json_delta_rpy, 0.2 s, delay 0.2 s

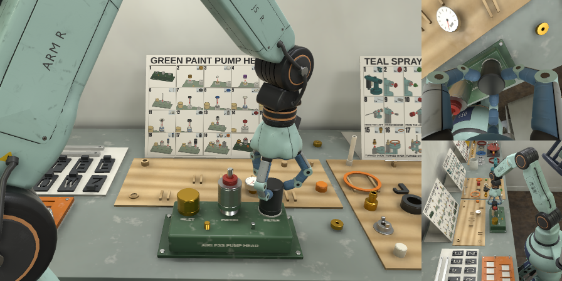R 285 -351 96, 0 0 -100, -88 -47 0, 43, tips 0 -30 133, 26 11 132, -23 19 132. Base. Camera -301 -240 501, 89 2 -45, 2 -100 0

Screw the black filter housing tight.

{"arm": {"position": {"x": 13.7, "y": 2.9, "z": 12.0}, "grip": 0.34, "middle": {"middle_x": -0.1, "middle_y": -1.4, "middle_z": -0.3}}}
